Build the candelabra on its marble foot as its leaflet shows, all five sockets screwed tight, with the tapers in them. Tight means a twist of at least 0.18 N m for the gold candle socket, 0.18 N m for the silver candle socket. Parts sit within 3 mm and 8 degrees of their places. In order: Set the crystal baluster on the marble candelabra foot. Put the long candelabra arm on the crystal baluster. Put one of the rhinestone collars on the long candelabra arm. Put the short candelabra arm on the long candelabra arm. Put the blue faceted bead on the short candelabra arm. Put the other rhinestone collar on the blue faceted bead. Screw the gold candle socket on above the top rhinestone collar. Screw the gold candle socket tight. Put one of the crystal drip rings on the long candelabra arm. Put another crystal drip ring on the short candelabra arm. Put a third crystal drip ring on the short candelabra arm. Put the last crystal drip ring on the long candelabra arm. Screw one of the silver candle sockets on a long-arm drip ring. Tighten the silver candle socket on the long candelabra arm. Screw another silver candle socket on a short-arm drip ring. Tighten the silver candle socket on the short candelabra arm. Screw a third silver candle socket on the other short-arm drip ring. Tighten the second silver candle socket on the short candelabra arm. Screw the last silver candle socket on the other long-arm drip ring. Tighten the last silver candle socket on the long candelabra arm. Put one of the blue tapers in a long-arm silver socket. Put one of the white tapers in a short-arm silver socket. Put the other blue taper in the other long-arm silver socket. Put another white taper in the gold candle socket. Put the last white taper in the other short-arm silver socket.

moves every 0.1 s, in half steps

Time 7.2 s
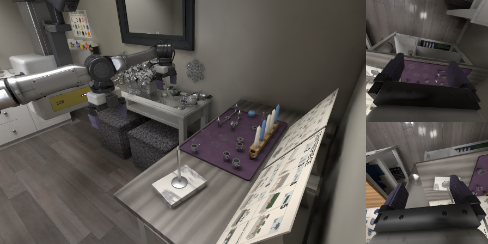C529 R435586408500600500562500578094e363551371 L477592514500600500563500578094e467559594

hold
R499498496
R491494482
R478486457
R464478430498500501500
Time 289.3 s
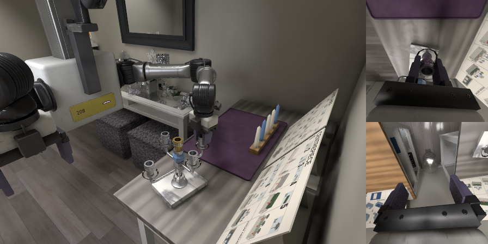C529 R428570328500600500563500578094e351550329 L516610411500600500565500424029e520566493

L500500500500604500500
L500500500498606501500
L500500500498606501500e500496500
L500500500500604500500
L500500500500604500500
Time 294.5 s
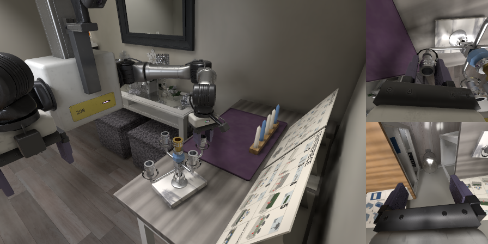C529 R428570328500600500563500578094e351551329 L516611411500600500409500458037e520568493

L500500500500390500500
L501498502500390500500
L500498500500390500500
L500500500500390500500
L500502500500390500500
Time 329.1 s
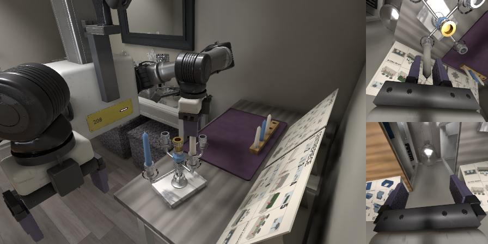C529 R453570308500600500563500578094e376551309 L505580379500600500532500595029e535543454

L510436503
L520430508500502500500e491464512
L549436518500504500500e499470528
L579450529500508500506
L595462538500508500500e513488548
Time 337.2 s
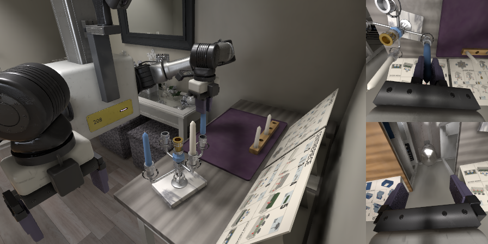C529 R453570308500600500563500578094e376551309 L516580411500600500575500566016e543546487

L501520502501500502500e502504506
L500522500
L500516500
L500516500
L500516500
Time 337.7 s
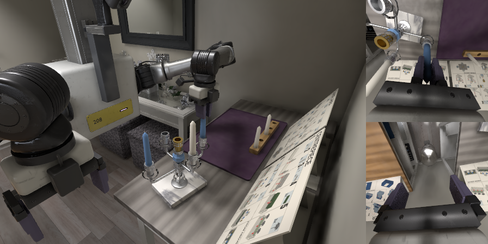C529 R453570308500600500563500578094e376551309 L516585411499600500575501566016e544548488

L500514500
L500514500
L500514500
L500514500
hold
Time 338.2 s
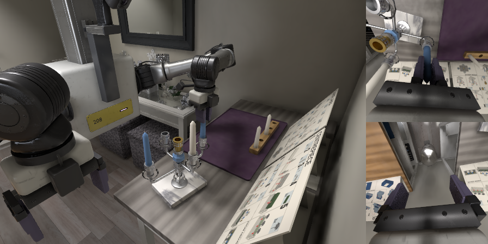C529 R453570308500600500563500578094e376551309 L516589411499600500575501566016e544550488

L500504500
hold
hold
L500502500500500500513
hold
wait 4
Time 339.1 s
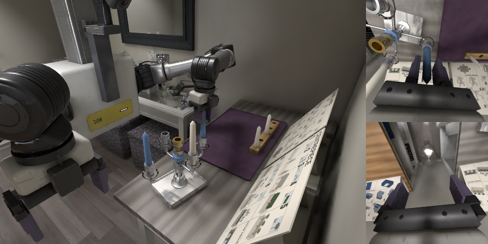C529 R453570308500600500563500578094e376551309 L516589411499600500575501566029e545550488

hold
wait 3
L500478500
L500454500
L506438498
L516430498
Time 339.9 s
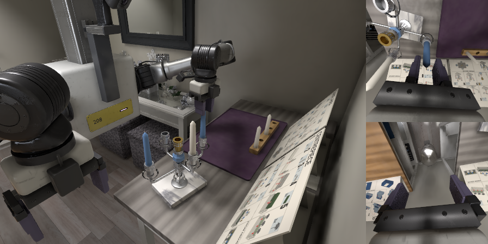C529 R453570308500600500563500578094e376551309 L517579411499600500575501566029e544547487

L543432495e491470505
L572440493500500500506e493478505
L590462501e498494513
L594488513499500498500
L591518529
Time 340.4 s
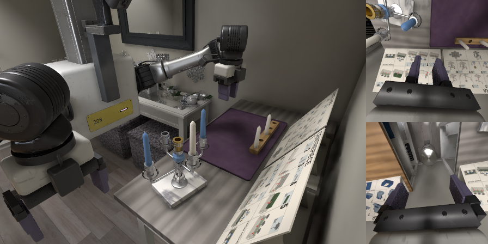C529 R453570308500600500563500578094e376551309 L538568412499600500575501566031e543543490

L585542540
L577556547
L571562549
L566566548e503532548
L563568550
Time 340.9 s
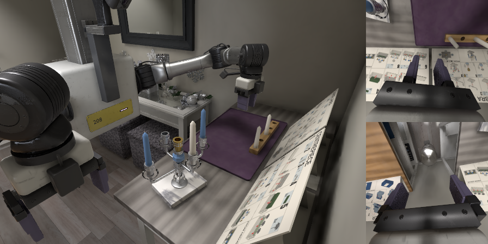C529 R453570308500600500563500578094e376551309 L558584425499600500575501566035e545553503

L561568550
L561570550
L561570550
L559568551
L553560547
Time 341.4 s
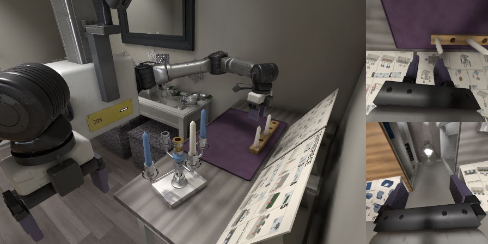C529 R453570308500600500563500578094e376551309 L574603439499600500575501566035e544563514

L546552539499500498500
L533536526
L518522515
L509510507
L506506504
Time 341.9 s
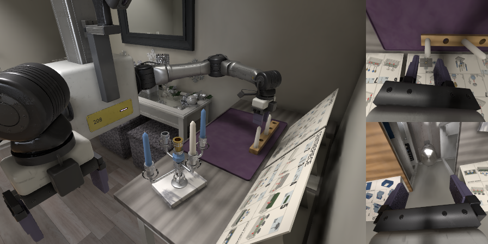C529 R453570308500600500563500578094e376551309 L581610444500600500575500566035e544567517

L503502501
hold
hold
L500522500
L500546500e500508500
L498560501
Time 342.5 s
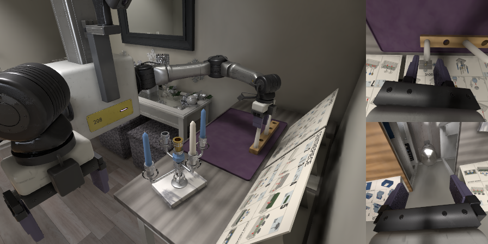C529 R453570308500600500563500578094e376551309 L581616444500600500575500566035e544568517

L499558498
L500548500
L500534500
L500516500
hold
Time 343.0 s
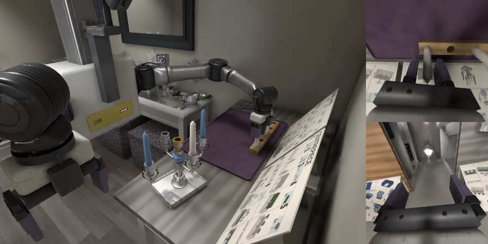C529 R453570308500600500563500578094e376551309 L581626444500600500575500566035e544572517

hold
L500500500500500500478
hold
hold
hold
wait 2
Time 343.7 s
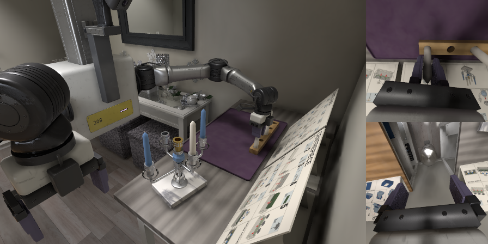C529 R453570308500600500563500578094e376551309 L581627444500600500575500566017e544572517

hold
hold
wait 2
L500480500500500500505
L497458499
L485446488
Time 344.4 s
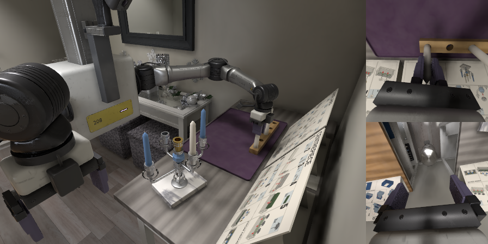C529 R453570308500600500563500578094e376551309 L581624444500600500575500566016e544570517

L469442473500502500500
L450440456
L436442447500504500500
L430444442500506500500
L429444441e507470459
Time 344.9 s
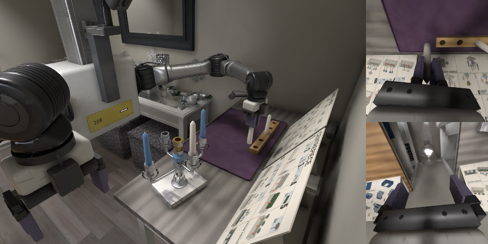C529 R453570308500600500563500578094e376551309 L567606432501600500577500564016e545564511

L429444441501504502500e505466456
L429442440501506502500
L430444442
L432444442498504501500
L432444442498506501500
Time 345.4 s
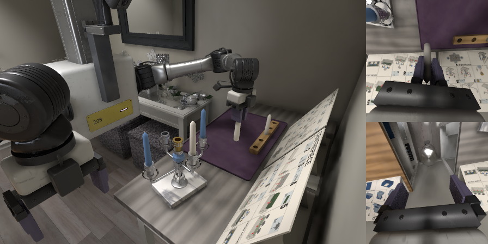C529 R453570308500600500563500578094e376551309 L547591416500600500579500561016e546556498

L430442442500506500500
L430444442500504500500e490458438
L428446443501504502500e487458435
L421450448501504502500e484460438
L413458453500506500500
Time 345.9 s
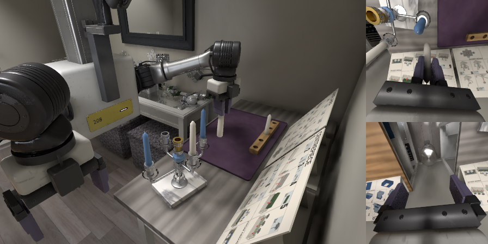C529 R453570308500600500563500578094e376551309 L527576401500600500582500557016e543545480

L408468463
L402476472500504500500
L399484479500506500500
L403492484498506501500
L422496490
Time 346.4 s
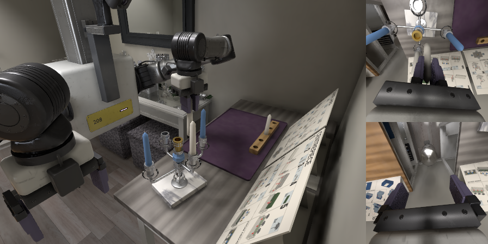C529 R453570308500600500563500578094e376551309 L501570394500600500585500553016e537538466

L445498494501502502500e485484476
L473500497
L494500500
hold
hold
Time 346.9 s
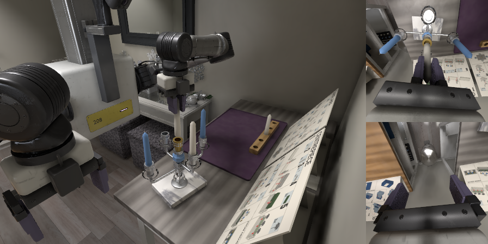C529 R453570308500600500563500578094e376551309 L493570393500600500585500552016e535536463

L500500500
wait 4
L500510500
L498520501
L498522501498500501500
L500518500
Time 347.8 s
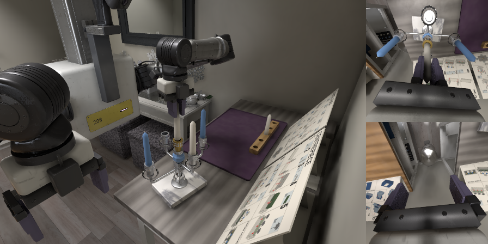C529 R453570308500600500563500578094e376551309 L493573393500600499585501552016e536538463

L501516502
L501514502
L500514500
L500514500
L500516500
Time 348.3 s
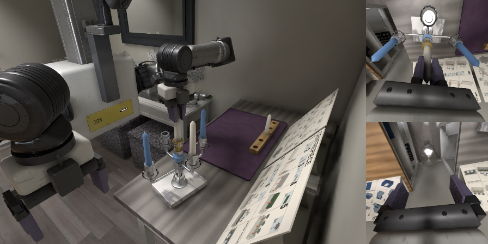C529 R453570308500600500563500578094e376551309 L493578393499600499585501552016e537541463

L500514500
L500508500
hold
hold
L500500500500500500513
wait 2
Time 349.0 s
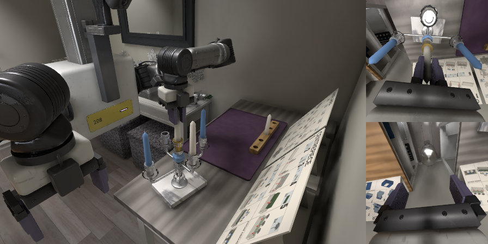C529 R453570308500600500563500578094e376551309 L493579393499600499585501552016e537542463

hold
hold
hold
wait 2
L500478500
L501456497
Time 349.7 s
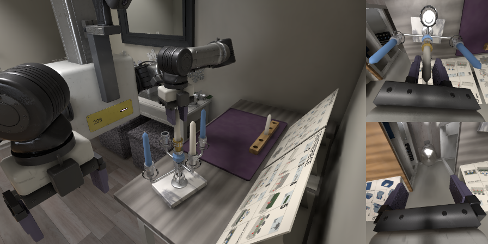C529 R453570308500600500563500578094e376551309 L493577393499600499585501552029e537541463

L504438494e487464500
L514432491
L541438483500498500500
L569454479500496500506
L587472500500492500500
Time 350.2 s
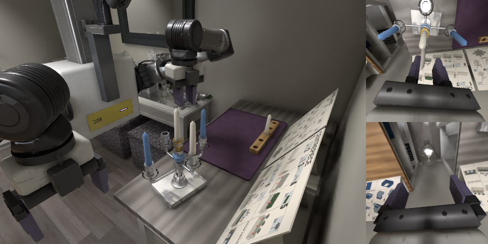C529 R453570308500600500563500578094e376551309 L502561390499600499584501553029e535534463

L594486530501490497500e512492557
L593494551501488497500e512484574
L591496556500488500500e514496574
L589498557500488500500e516510569
L588498560500488500500e515516565
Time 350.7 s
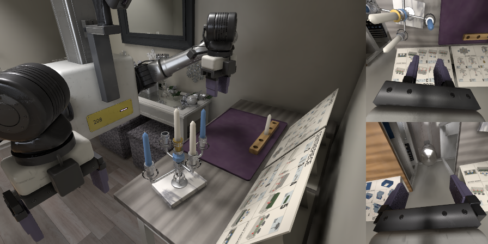C529 R453570308500600500563500578094e376551309 L527559402499600499578501562035e539534480

L586500562500488500500e512516562
L584502561500488500500e505506562
L584500561501488497500e498496560
L586498560501488497500e499502551
L586500562500488500500e501510544
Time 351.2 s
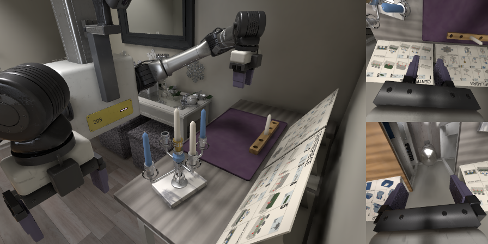C529 R453570308500600500563500578094e376551309 L548559417500600500571500570035e540536497

L586502562500488500500
L585508563500488500500
L580518562500488500500
L574534563502490499500
L567548563501490497500
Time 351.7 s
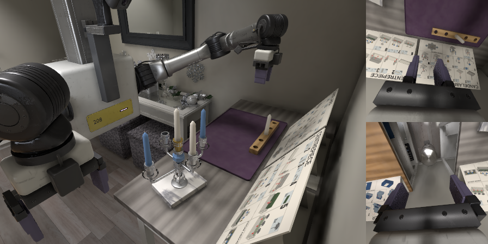C529 R453570308500600500563500578094e376551309 L571562434499600499563501578035e541542507

L560560561499490498500e502528540
L555566559500490500500
L551570558500492500500
L548576555500492500500
L543578555501492497500
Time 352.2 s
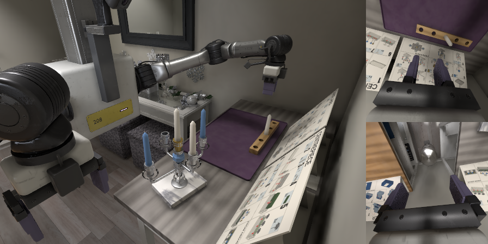C529 R453570308500600500563500578094e376551309 L587579451499600499556501583035e541552517

L541580555501492497500
L541582553500492500500
L540580551500494500500
L537572548500494500500
L530560542500494500500
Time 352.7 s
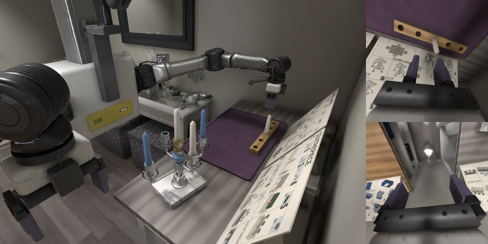C529 R453570308500600500563500578094e376551309 L598602465500600500551500586035e541561524

L521544529
L514526516499498498500
L507512508
L504506505
hold
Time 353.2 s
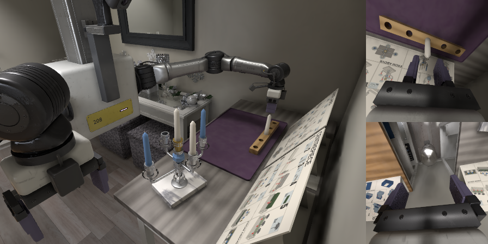C529 R453570308500600500563500578094e376551309 L603610471500600500548500588035e541564525

hold
hold
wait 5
L500524500
L500546500
L499560503
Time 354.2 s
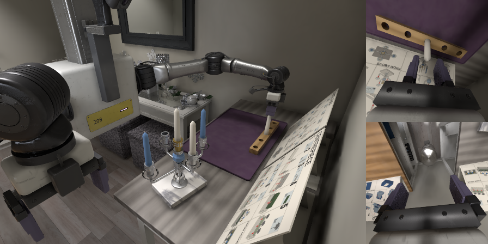C529 R453570308500600500563500578094e376551309 L603614471500600500548500588035e541566525

L499560503
L501548502
L500532500
L500516500
hold
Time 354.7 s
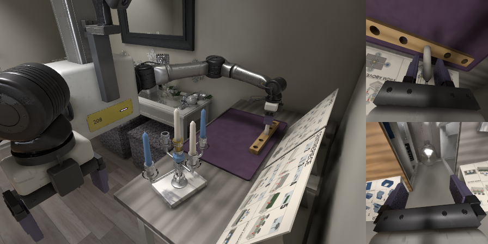C529 R453570308500600500563500578094e376551309 L603626471500600500548500588035e541570525

L500500500
L500500500500498500478
hold
hold
hold
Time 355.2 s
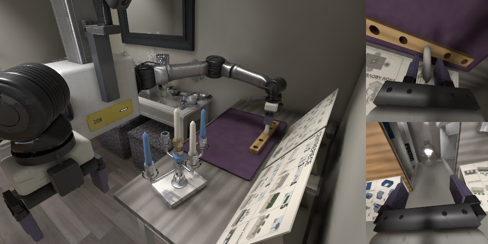C529 R453570308500600500563500578094e376551309 L603626471500600500547500588030e541570525

hold
hold
hold
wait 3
L500482500500500500505
L497462499
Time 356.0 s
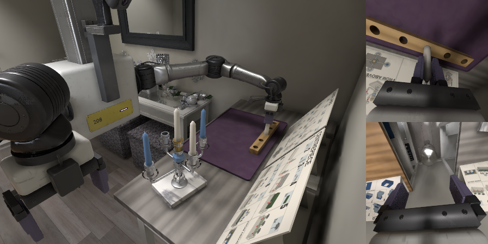C529 R453570308500600500563500578094e376551309 L603625471500600500547500588016e541569525

L484450491502502499500
L465448481
L442452468499502503500e492480518
L424456460499504503500e493478515
L418458455
